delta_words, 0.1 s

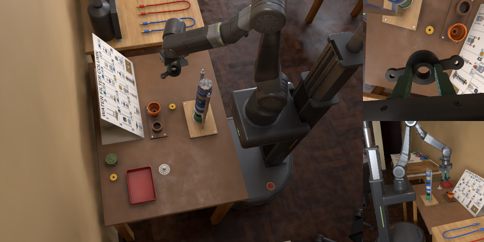R 6 1220 827, 0 100 0, -86 0 -51, 35. Base. Camera 1499, 3 90 43, 100 -3 0

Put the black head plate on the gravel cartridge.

R right 6 up 20 near 13 ccw 9 close 10 B500500500
